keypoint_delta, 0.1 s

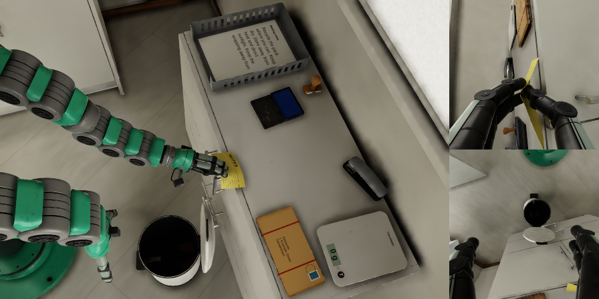R -220 940 176, 0 100 0, -10 0 99, 126, tips 0 -75 146, 12 74 147, -12 74 147. L 49 1077 417, 95 26 -17, -25 97 4, 0, tips 0 6 147, 12 -5 148, -12 -4 147. Camera 1943, 5 91 41, 100 -5 0

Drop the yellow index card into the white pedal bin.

R500500500 L497496499500501501500501501t500465475i500529482m500524484
